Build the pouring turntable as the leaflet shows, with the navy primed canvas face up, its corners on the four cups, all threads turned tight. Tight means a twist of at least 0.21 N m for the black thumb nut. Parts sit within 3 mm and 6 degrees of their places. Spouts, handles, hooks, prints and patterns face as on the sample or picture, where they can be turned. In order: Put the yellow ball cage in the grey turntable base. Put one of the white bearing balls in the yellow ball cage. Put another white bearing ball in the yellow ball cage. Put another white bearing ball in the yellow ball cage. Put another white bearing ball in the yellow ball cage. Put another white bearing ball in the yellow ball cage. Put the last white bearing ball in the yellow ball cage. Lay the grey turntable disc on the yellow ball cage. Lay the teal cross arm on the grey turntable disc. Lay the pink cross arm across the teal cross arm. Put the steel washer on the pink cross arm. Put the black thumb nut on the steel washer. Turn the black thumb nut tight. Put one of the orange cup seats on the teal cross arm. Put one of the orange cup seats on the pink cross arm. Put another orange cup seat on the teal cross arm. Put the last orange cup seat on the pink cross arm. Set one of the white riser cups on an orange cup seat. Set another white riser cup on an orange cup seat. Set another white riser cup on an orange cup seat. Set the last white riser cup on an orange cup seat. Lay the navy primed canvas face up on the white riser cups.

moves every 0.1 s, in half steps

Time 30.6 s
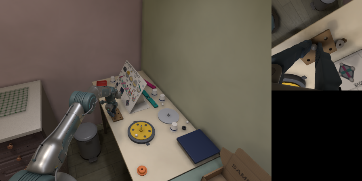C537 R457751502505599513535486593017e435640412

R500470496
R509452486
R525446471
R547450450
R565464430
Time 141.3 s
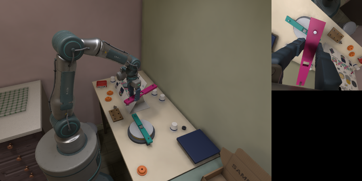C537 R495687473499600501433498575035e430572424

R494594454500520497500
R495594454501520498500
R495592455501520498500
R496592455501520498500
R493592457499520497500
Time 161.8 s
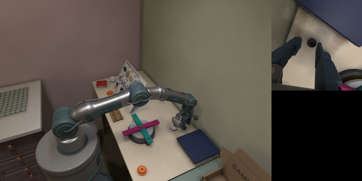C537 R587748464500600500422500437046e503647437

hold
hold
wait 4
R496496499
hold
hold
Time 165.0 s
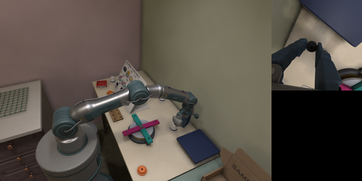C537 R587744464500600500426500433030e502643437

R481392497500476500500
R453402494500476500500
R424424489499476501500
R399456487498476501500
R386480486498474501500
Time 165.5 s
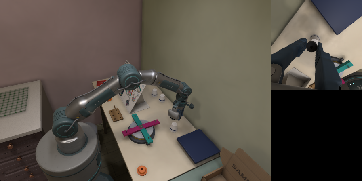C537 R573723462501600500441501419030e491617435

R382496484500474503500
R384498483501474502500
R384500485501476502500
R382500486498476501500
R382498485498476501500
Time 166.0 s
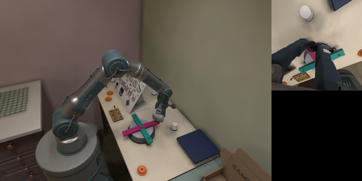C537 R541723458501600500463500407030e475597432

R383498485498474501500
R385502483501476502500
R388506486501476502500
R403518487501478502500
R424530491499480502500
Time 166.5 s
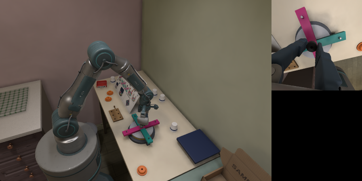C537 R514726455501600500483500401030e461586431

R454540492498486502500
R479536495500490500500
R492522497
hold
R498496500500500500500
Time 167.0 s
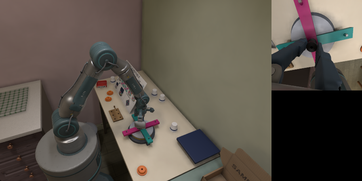C537 R510733454500600500489500401030e463588433

hold
hold
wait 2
R498500498
R498504498
R498506498
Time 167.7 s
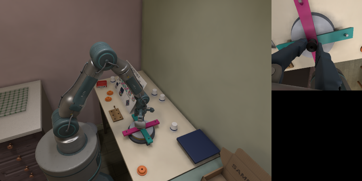C537 R510733455500600500489500401030e463588433

R500506498
R500504498
R498504498
R498502498
R498500498
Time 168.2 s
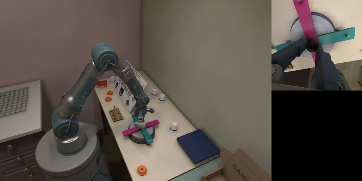C537 R510735455500600500489500401030e464589433

hold
hold
R498502498
R498506498
R498506498
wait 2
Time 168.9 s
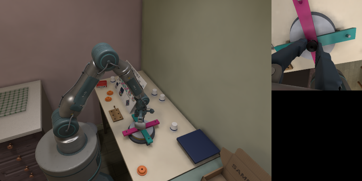C537 R510735455500600500490500401030e465589434

R492502499500544500500
R486500501500586502500
R485500505500610502500
R486500508503610501500
R489500509503612501500
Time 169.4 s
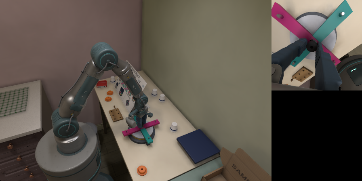C537 R508735456500600500430500429030e464589435

R490500510501612501500
R493500510502612501500
R495500511502610501500
R500500512502610500500
R502500510502612500500
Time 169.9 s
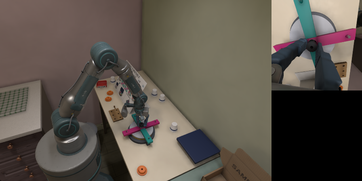C537 R507735459500600499402500518030e463589437

R504500509502612500500
R506500509502612499500
R509500506502612499500
R510500504501612499500
R512500501501610498500
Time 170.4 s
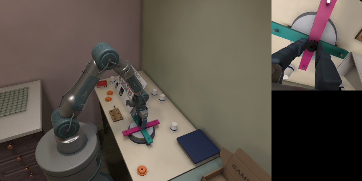C537 R509735462499600499451500587030e464590438

R512500499501610498500
R511500496500612498500
R510500492502612498500
R509500490502612500500
R508500488500612500500
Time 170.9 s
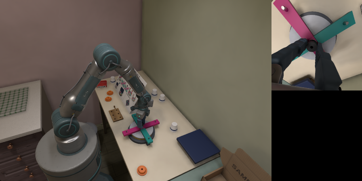C537 R513735462500600500552500585030e466591437

R506500487500612500500
R503500486500612500500
R502500484500612500500
R499500484500612500500
R496500483500610500500
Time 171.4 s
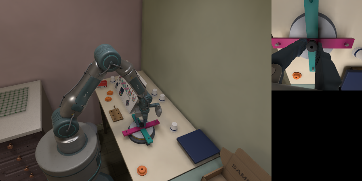C537 R514735458500600501600500504030e467591435

R493500484500610500500
R490500485498612500500
R489500487498604501500
R490500492498568501500
hold
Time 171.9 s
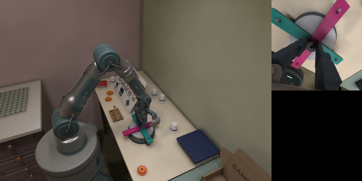C537 R513735456500600500568500427030e466590434

hold
R497500497500500500500
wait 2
R498498496500500500510
R502498494500494500500
R506498500500456500500
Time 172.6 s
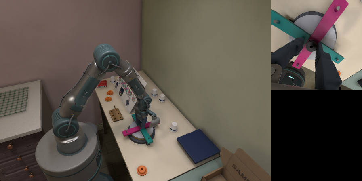C537 R513736455500600500569500428040e466590434

R509498508500416500500
R508498515500394500500
R504498514500390500500
R499496515499388498500
R497496517500388498500
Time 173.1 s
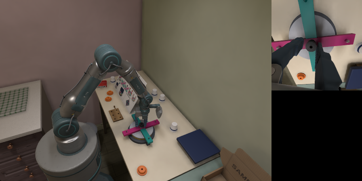C537 R515736459500600500599500513040e467592436

R494496516500388500500
R491498512500390500500
R489498510502390501500
R486498510500388500500
R484498507500388500500
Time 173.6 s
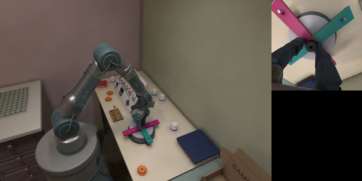C537 R512736462500600499544500590040e466592438

R482498504500390500500
R481496501502390499500
R481496497500388500500
R482498493500388500500
R484498490500390500500
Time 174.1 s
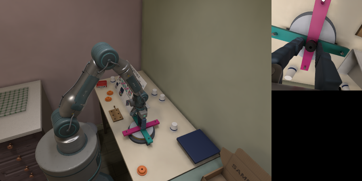C537 R508735462500600500458500591040e464590438

R486498487500390500500
R486498485500390500500
R491498484500388500500
R493498481500388500500
R497498480497388499500
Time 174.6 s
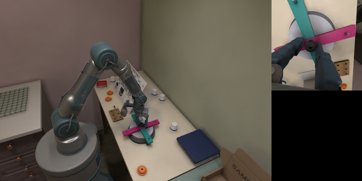C537 R506736459500600501401500516040e463589436

R501498480498390498500
R505496482500390500500
R506496483500390500500
R508498486498388499500
R511498488498388499500
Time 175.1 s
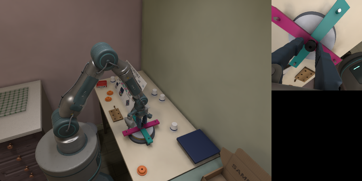C537 R507736455500600500439500421040e464589434

R513498490500388500500
R515498493500396500500
R509498495499432498500
hold
hold
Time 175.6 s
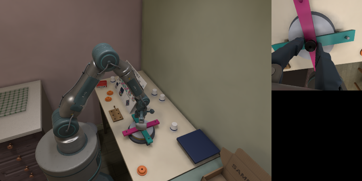C537 R510736454500600500494500400040e465589433

hold
R498498502500500500460
R496498506500508500500
R492498506500544500500
R488498505500584500500
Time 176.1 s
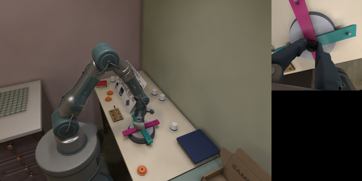C537 R509736455500600499475500403030e465589434

R487498504502606500500
R488498507503610501500
R488498507503612501500
R490498509503612500500
R492498511503612500500
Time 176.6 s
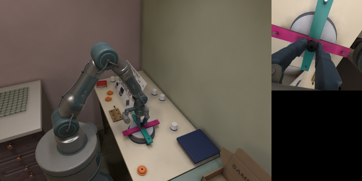C537 R507736457500600499410500457030e463589435

R495498511502612501500
R497498512502612500500
R499498512502612500500
R502498510502612500500
R503496509502610499500
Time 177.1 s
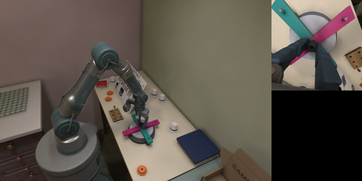C537 R508736461500600499420500560030e464590437

R507496507502610499500
R508496506501612499500
R510496503501612498500
R511496501501612498500
R511496499500612498500
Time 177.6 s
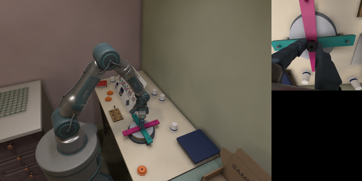C537 R511736462500600500505500600030e465591438

R510498494502612500500
R509498493502612500500
R507498491500612500500
R507498489500612500500
R504496486500612500500
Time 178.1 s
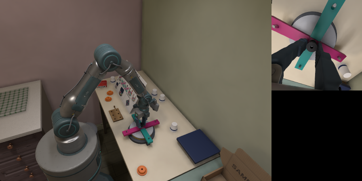C537 R514736460500600500586500551030e466592437

R501496486500612500500
R499498484500612500500
R496498484500612500500
R495498486500612500500
R492498485500612500500
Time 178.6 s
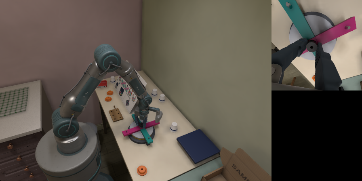C537 R514736457500600500590500457030e467591435

R490498489500604500500
R493498492500568500500
hold
hold
R499496499500500500500
R499496499500500500511
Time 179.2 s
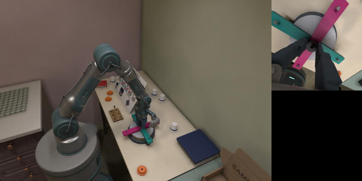C537 R513736456500600500567500425030e466591434

R500496497
R501496496500494500500
R504498501500458500500
R507498507500416500500
R506498513500392500500
